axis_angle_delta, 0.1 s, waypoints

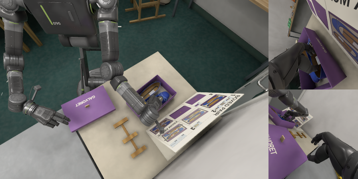R 518 0 134, 21 54 -82, 29 76 58, 46, tips 15 16 124, 24 78 125, 6 78 126, -10 40 66, -21 39 59. L 404 456 51, -28 -30 -91, 66 -75 5, 44, tips 15 -16 125, 24 -76 125, 7 -76 126, -10 -40 65, -21 -39 58. Base. Camera 689 354 902, -42 1 -91, -1 100 1

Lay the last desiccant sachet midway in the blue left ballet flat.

right position: 0.0 0.0 0.0; rotation: -0.91 0.31 0.29 0.6; gripper: 4.7; thumb: 0.0 0.0 0.0; index: 0.0 -0.1 0.0; middle: 0.0 0.0 0.0; ring: 0.0 0.1 0.0; little: -0.1 0.0 -0.1
left position: 0.0 0.0 4.3; gripper: 4.5; thumb: 0.0 -0.1 0.0; index: 0.0 0.1 0.0; middle: 0.0 0.1 0.0; ring: 0.0 0.0 0.0; little: 0.0 0.0 0.1
base: 0.0 0.0 0.0
